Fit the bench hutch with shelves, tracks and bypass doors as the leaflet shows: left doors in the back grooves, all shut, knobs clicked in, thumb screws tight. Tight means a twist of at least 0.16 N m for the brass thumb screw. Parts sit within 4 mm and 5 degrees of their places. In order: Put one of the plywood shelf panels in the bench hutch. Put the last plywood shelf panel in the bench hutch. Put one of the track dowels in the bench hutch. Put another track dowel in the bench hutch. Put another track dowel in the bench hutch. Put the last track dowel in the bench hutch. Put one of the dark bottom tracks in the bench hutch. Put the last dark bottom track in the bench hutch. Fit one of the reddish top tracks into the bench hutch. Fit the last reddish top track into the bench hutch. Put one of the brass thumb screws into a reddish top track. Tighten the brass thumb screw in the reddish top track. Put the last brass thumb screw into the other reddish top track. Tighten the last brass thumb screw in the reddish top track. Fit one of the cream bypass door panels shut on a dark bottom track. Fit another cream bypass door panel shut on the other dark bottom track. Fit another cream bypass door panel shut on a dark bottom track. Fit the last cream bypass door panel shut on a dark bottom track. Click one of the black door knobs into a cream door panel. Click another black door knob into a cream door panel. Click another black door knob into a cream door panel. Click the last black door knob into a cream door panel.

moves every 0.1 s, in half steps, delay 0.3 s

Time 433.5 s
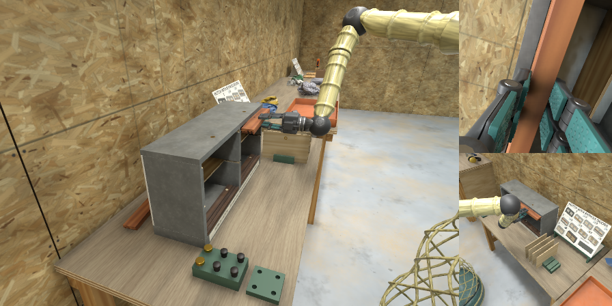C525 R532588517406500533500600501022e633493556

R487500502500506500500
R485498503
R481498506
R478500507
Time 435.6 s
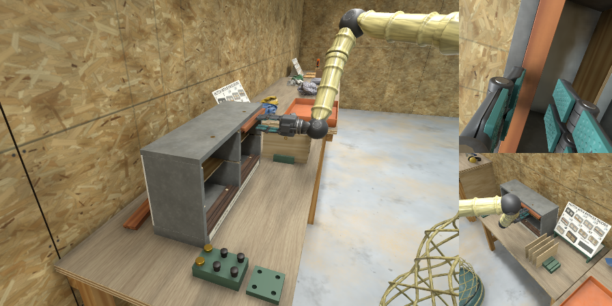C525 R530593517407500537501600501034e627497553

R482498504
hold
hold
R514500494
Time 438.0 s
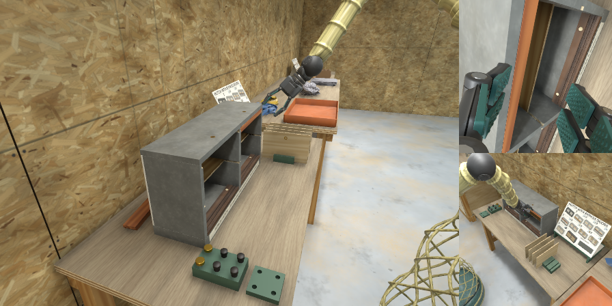C525 R543574532439579506572559463062e647429532

R489456533493510467500
R487456529495512466500
R486460527495512466500
R484462526495514466500
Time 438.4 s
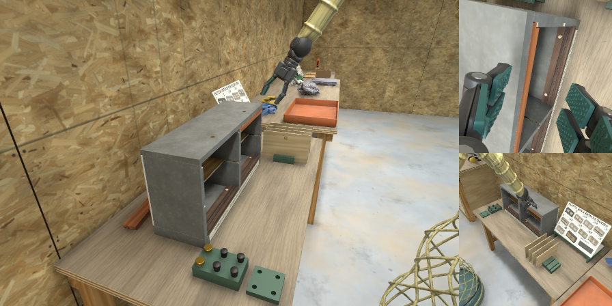C525 R542564540458591503580539454062e630414504

R484462526496514464500e411526412
R484464521497512467500
R486470518497510471500
R489480512500508479500
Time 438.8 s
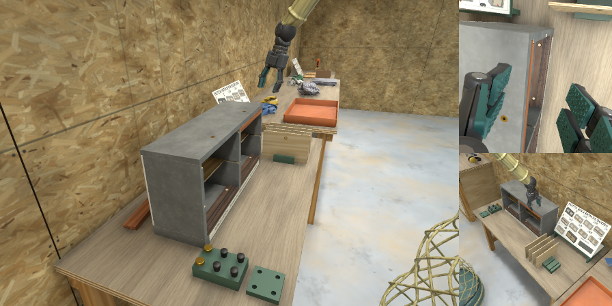C525 R540554546481598501582516445062e610415482

R493492505501504489500
hold
hold
R501498498
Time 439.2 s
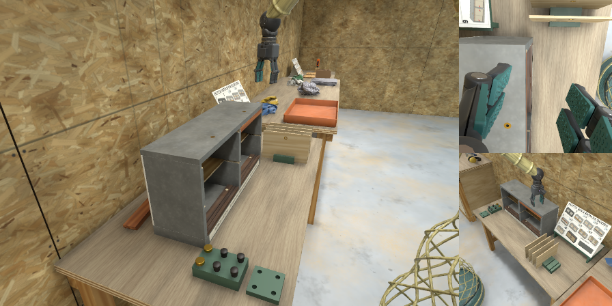C525 R537548549499600500579501439062e601420475

hold
hold
B504500504
B513500512
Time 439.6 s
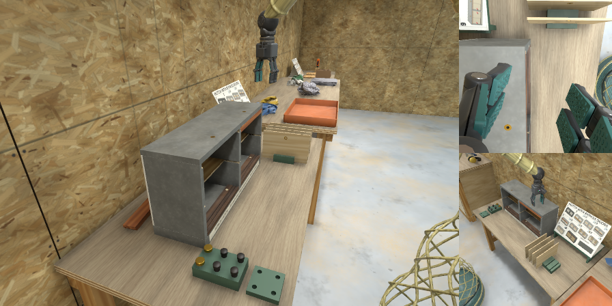C525 R537548549500600500579500439062e601421475

B524500522
R490506497 B534501531
R488504496 B543502540
R494500494 B550502545
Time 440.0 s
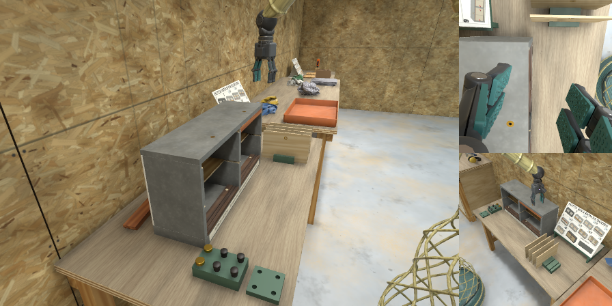C525 R531548546499600500580501441062e593420473

B555502547
B558503551
B560503553
B559503550
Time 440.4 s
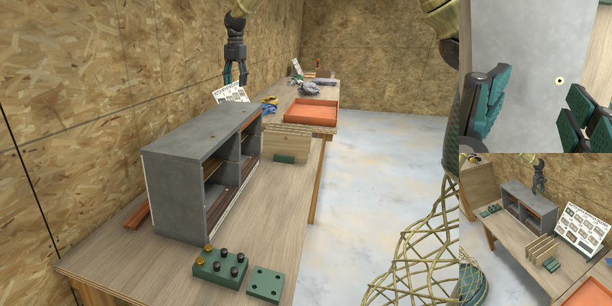C525 R492548527500600500587500451062e561421460

B557503548
B551502543
B544502536
B536501531
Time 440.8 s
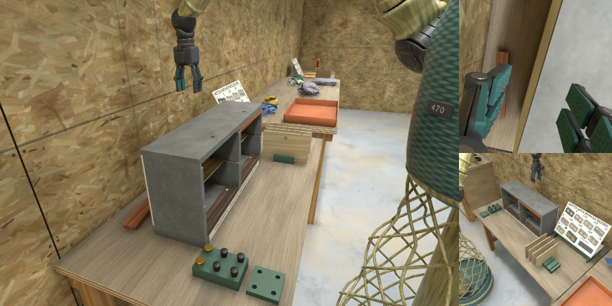C525 R446549495500600500594500465062e526421440

R504496500 B526501522
B515501514
R507496504
hold
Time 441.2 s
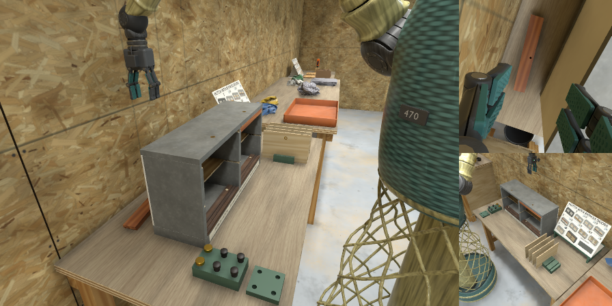C525 R419549470500600500597500475062e505421426

hold
hold
hold
R500524500 B500500500
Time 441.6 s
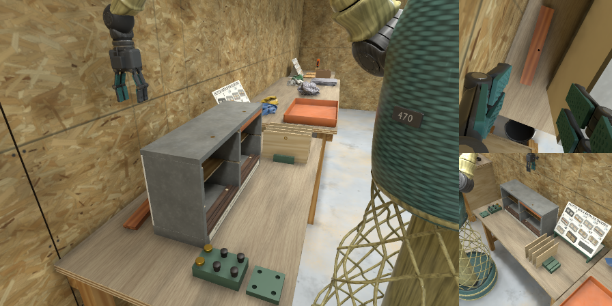C525 R416548467500600500597500476062e504421425

R502548501
R502580501
R498600499
R499610497
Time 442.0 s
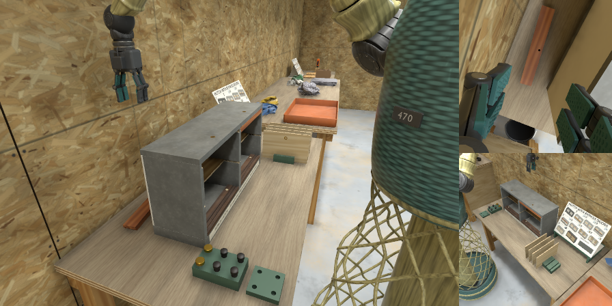C525 R415552467500600500597500476062e501423425

R501606498
R503606499
R501606498
R500608500
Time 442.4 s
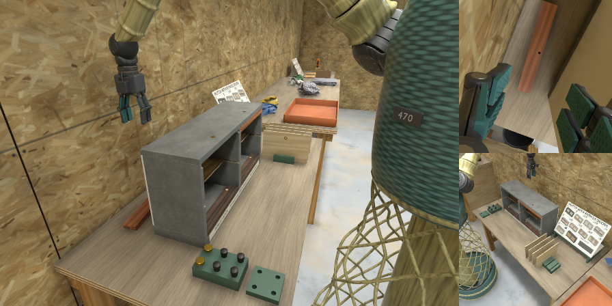C525 R415573467500600500597500476062e492434428

R498608499
R500606500
R501606498
R500606500
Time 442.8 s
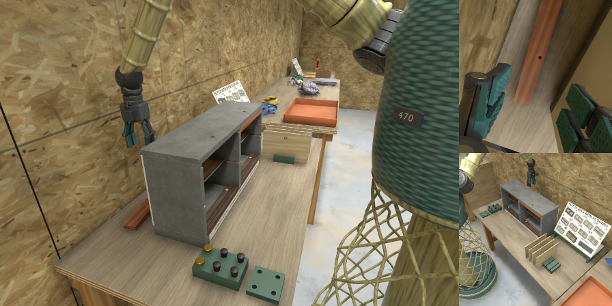C525 R415597467500600500597500476062e483450432

R501606498
R500606500
R501602498
R501586498
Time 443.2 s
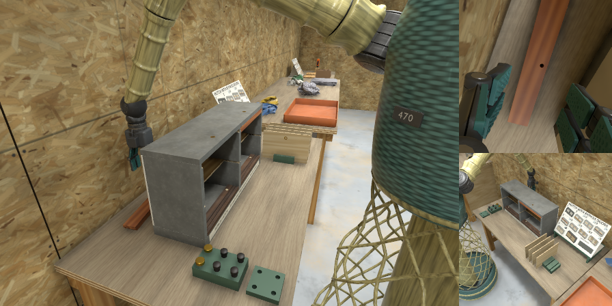C525 R415620467500600500597500477062e475467435

R501562498
R500530500
R500506500
R501498498
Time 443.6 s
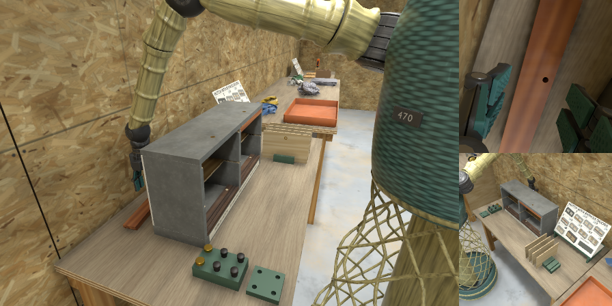C525 R414641467501600500597500477062e471483437

hold
hold
hold
hold
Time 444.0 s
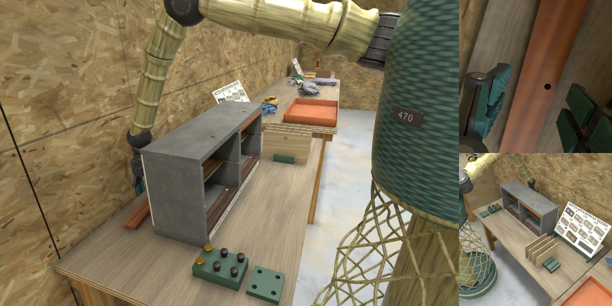C525 R414643467500600500597500477062e471484438

hold
hold
R501498498
hold
hold
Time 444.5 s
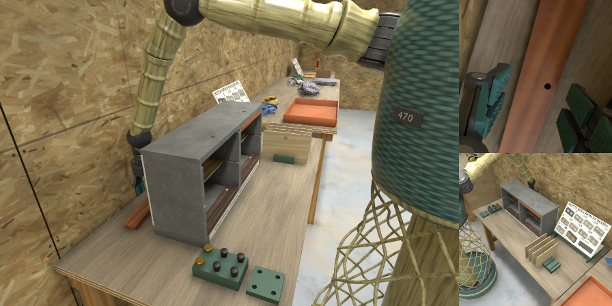C525 R414643467500600500597500477062e471484438

R502512501
R504526502502498501500
R505538503
R502540501
R502538501
R503532499
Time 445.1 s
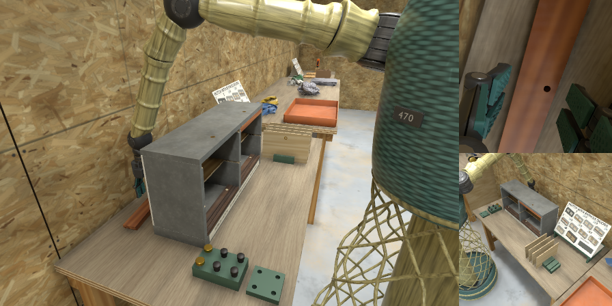C525 R415647467500600501597500478062e470488438

R501518498
hold
hold
R500498500500500500460
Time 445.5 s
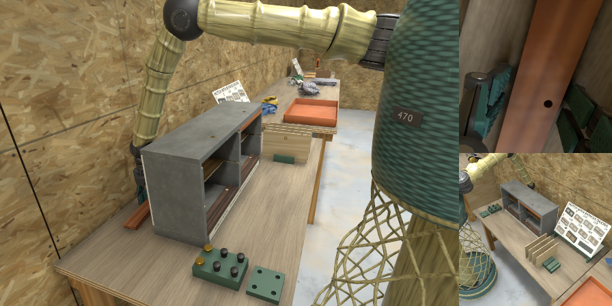C525 R415655467500600501597500478062e469494438

R500500500500500500460
R501500498500500500460
R503500499500500500490
R503500499500500500490
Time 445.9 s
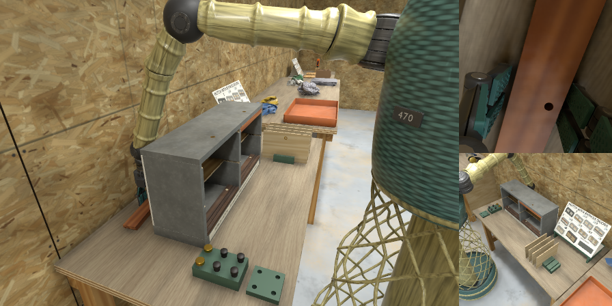C525 R415655467500600501597501478051e469494439

R501500498500500500490
hold
R500500500
hold
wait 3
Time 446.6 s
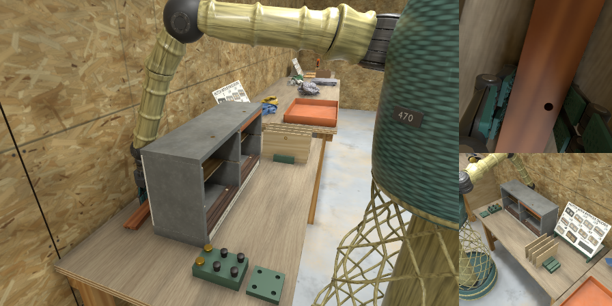C525 R415655467500600501597501477050e469494439

R501480498
R501456498
R498428499
R503410499
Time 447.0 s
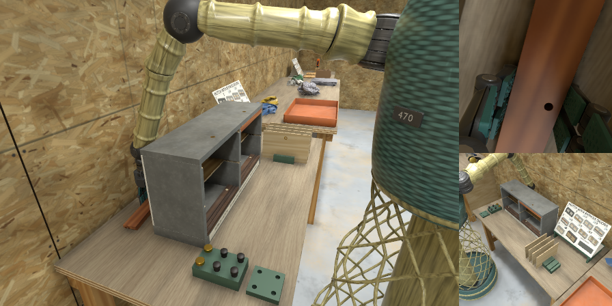C525 R415655467500600501597500477050e469493439

R501398498
R501396498
R500398500
R500398500
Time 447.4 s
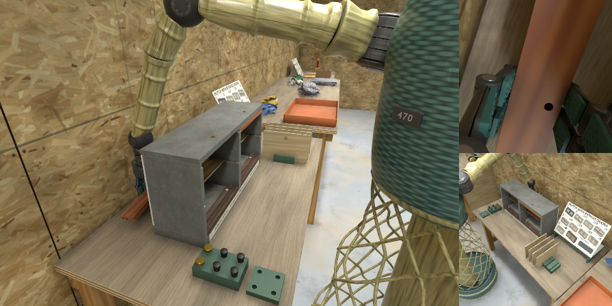C525 R415639467499600501597501478050e472477437

R500396500
R501396498
R500396500
R500396500
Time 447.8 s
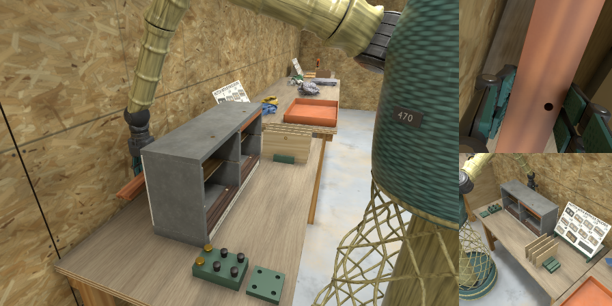C525 R415618467499600501597501477050e478460434

R502398501
R501398498e539434491
R501396498e540436489
R501396498
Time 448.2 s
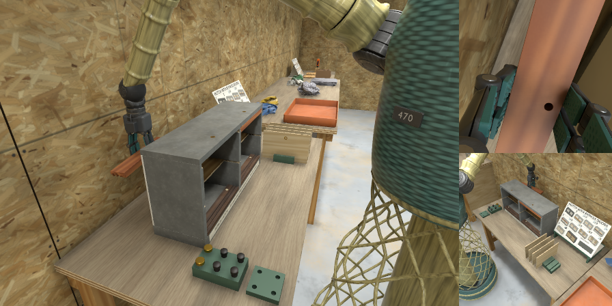C525 R415596468499600501597501477050e486444431

R509400496
R516406491
R522424489
R521444491
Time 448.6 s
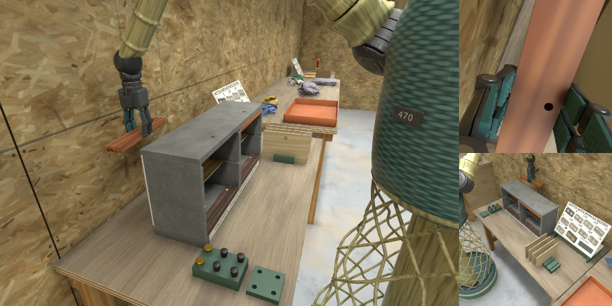C525 R416574467499600501597501477050e495431428

R512470495
hold
hold
hold
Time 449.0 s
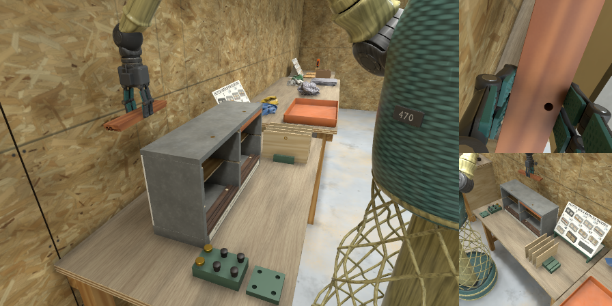C525 R420559466499600501597501477050e502422425

hold
B497500498
B489500490
B477500480
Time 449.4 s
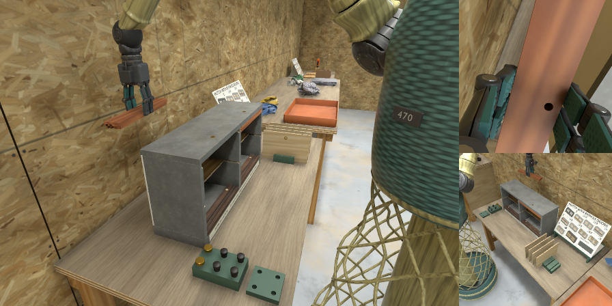C525 R420559466500600501597501477050e502423425

R509494505 B465501469
B455502460
R512492504 B447502454
R506494501 B440503450
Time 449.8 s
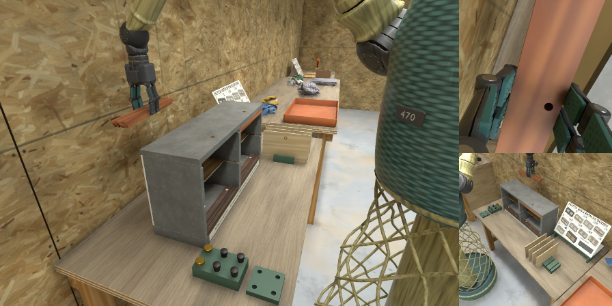C525 R429560475500600501596500473050e513423434

B436503445
B435503445
B437503446
B441503449
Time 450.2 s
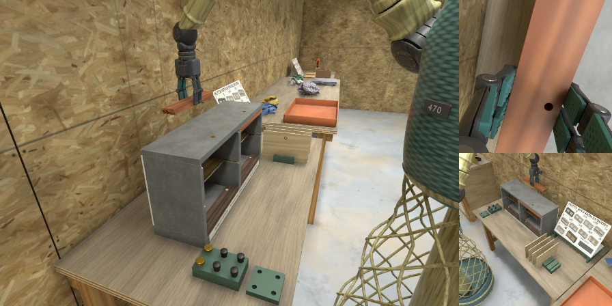C525 R470559509500600501591500459050e548422456

B448502456
B456502464
R494500494 B467501472
B480501483
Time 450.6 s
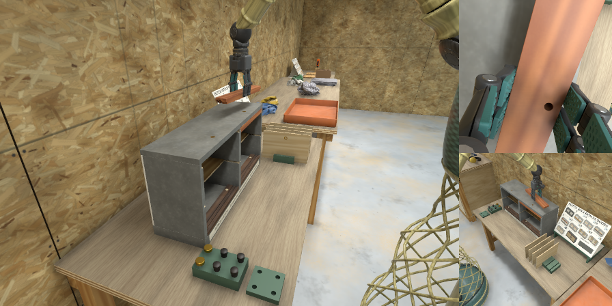C525 R519559537499600501584501445050e586422472

R491502495
R488504496
hold
hold
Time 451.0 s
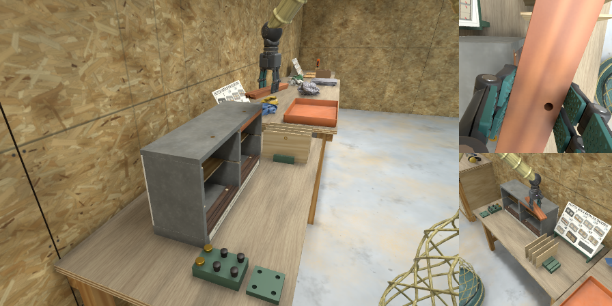C525 R543558546499600501580501440050e600422476

hold
hold
hold
hold
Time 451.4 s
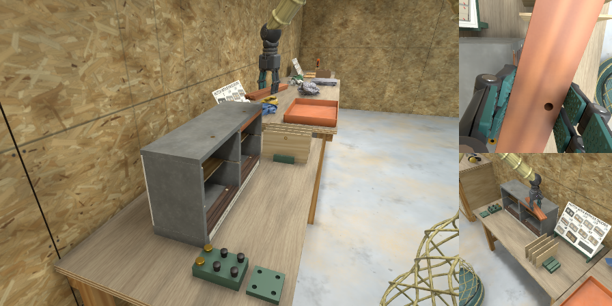C525 R541559546500600501580501440050e600423476

hold
hold
R518510487503504508500
R533526472505510516500
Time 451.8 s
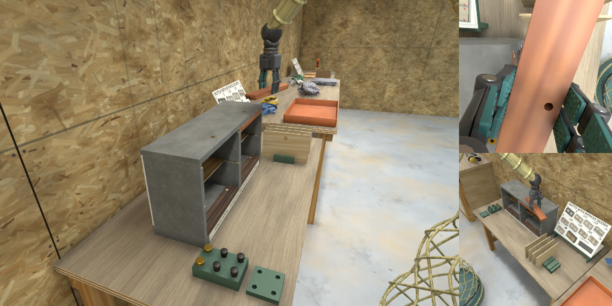C525 R541559546500600501580501440050e599423476

R549536463508516524500
R556540457507520529500
R557544453506522531500
R550542452504526527500
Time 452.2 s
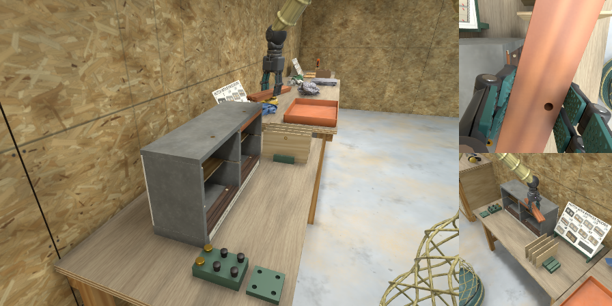C525 R545563543492600504576509436050e605418477

R541540452502528526500
R533536450501528523500
R527530449500530521500
R520524449499532520500
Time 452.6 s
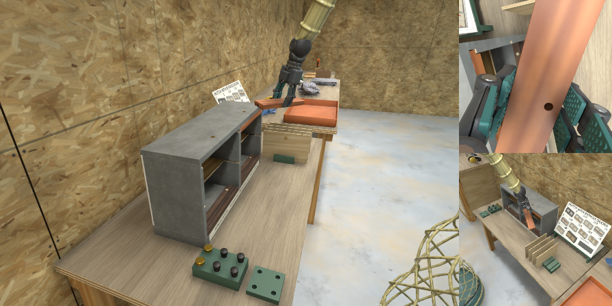C525 R557573533472595512560526424050e621413493

R510520447498534517500
R502514445495534513500
R493508444493534512500e496522525
R489502444494536511500e486518513
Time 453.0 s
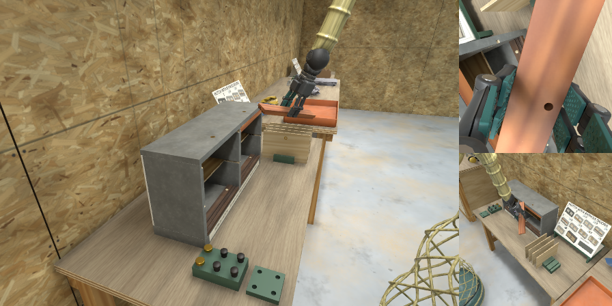C525 R562580522462590520536534413050e632418511

R485496442493536510500e480512499
R480490444491534509500e476504485
R475484444489534508500e473498470
R472480442490534506500e472490463
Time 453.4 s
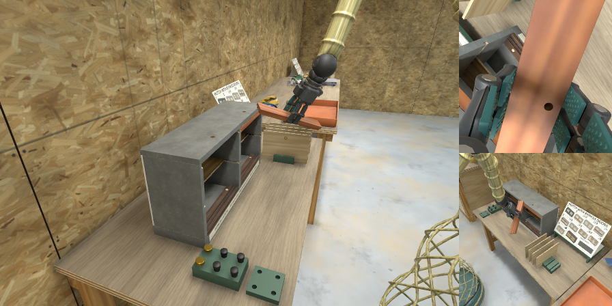C525 R561581511460588527508533406050e629422514

R469476443488534505500e472486454
R466472444486534504500e476482451
R465470446486536504500e478482452
R465470447487536502500e480484453
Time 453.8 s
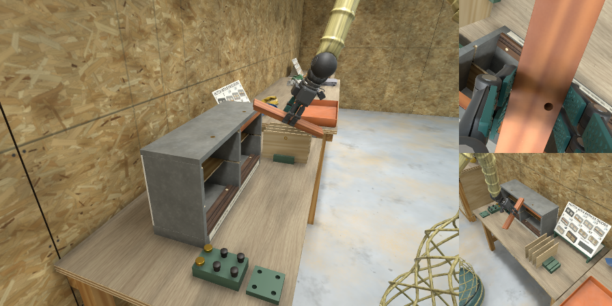C525 R555578499463588531481525405050e623420506

R462470448486534501500
R461470450486534501500
R460470452486534501500
R460472452486534501500
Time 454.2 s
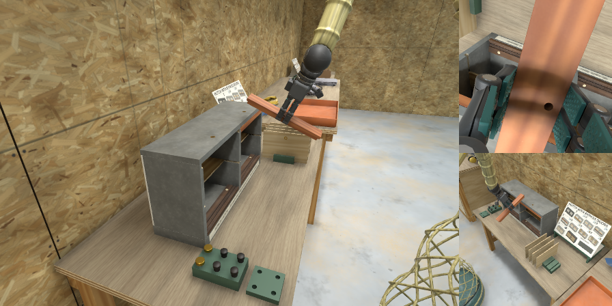C525 R547572487469590531455515412050e619416497

R457474453486534501500
R455476456487534500500
R454478458487534500500
R453482460487534500500
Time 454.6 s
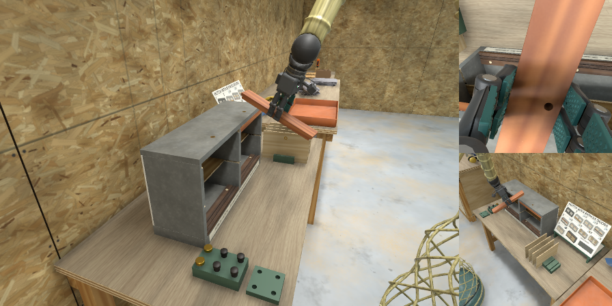C525 R539566477476593528434506426050e616416493

R454486462487534500500
R453490464487536500500
R452494463487536500500
R451498465488534501500
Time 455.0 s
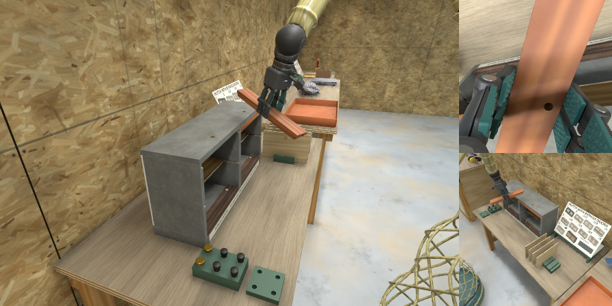C525 R529562467484596524417500445050e611420491

R450502467489534499500
R449504468489536499500
R448510470488536498500
R449514473489536499500
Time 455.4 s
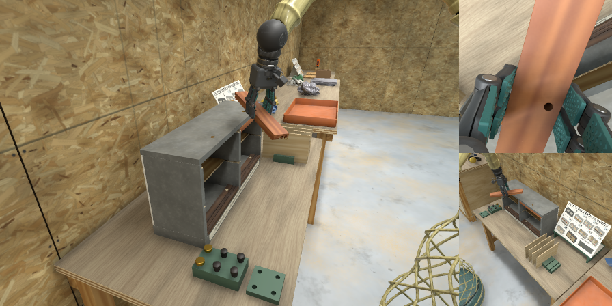C525 R518561460490598519405496469050e603425489

R446516474489536499500
R444518473489534499500
R443522475488534498500
R443526475488534498500
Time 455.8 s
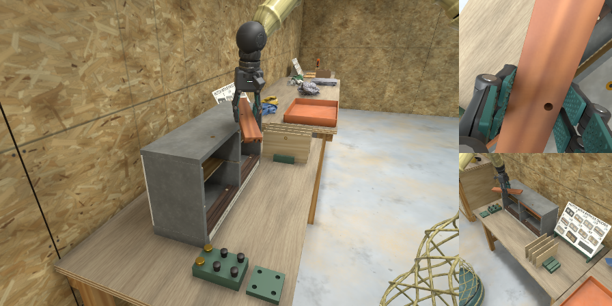C525 R507564454496599512400496497050e594433485

R449524477489532499500
R457520482491526500500
R476510490495514502500
hold
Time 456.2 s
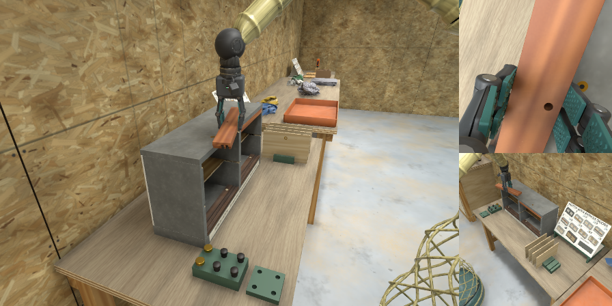C525 R494569448501600504403500523050e585444482

hold
hold
hold
hold
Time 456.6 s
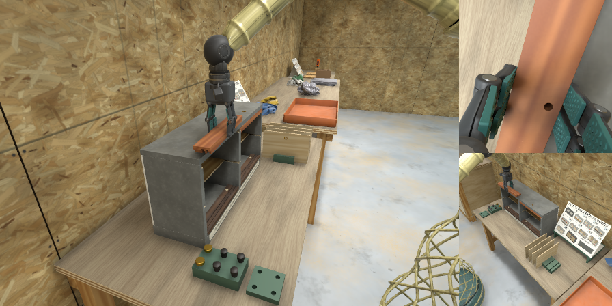C525 R490572446500600500405500532050e583446482

R499504497500502500500
R499510497
R498514499
R498516499500500500514
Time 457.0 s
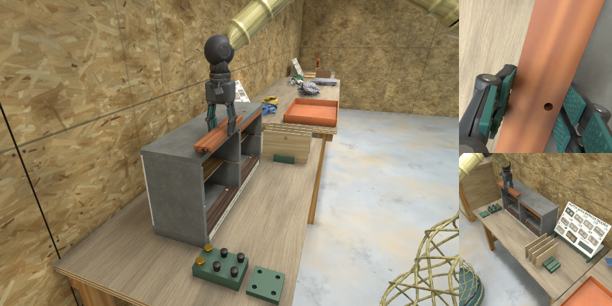C525 R490572446500600500405500532050e583447481

hold
R501502498
hold
hold
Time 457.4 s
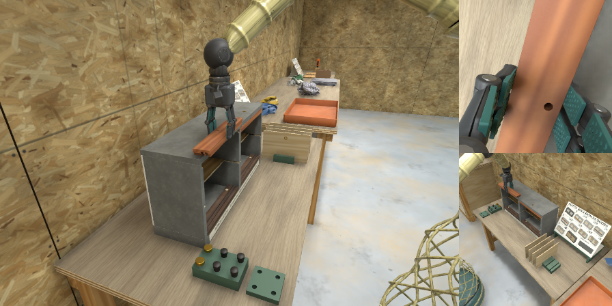C525 R489575446500600500406500533055e582448481

hold
hold
hold
R501476498
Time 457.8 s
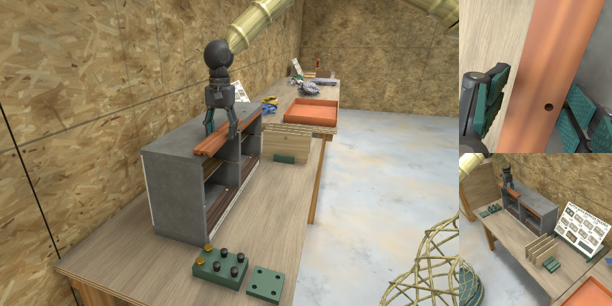C525 R489575446500600500406500533064e582448481

R501454498496500503500
R499450497488494510500
R497462496478488516500
R495474497473486522500
R495480497474486524500
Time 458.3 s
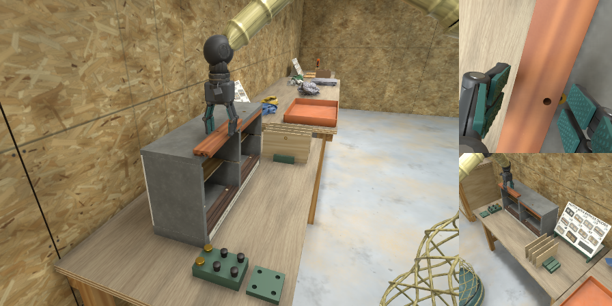C525 R490569445499600498405499532064e586445485

R494482494474486527500
R495480493476486528500
R496482495476486528500
R495484497478486529482
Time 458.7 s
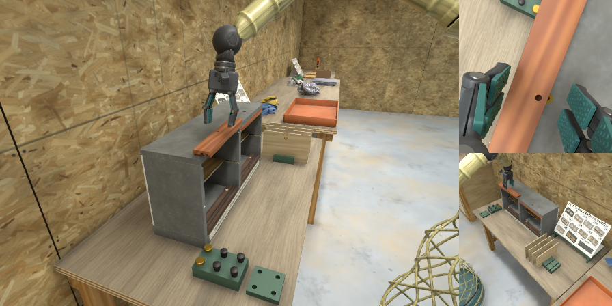C525 R488563445484597480403489523064e593447502

R494486499477486531500
R495486497477484531500
R496488495478484529500
R495488497480486530500
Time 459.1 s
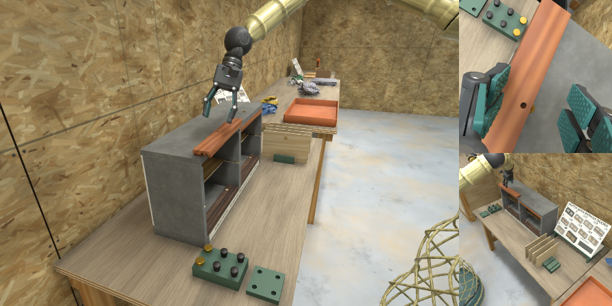C525 R487560444468587462405472516058e601455518

R496490498479486532500
R499490497479488532500
R503490499479488532500
R504492497479488532500
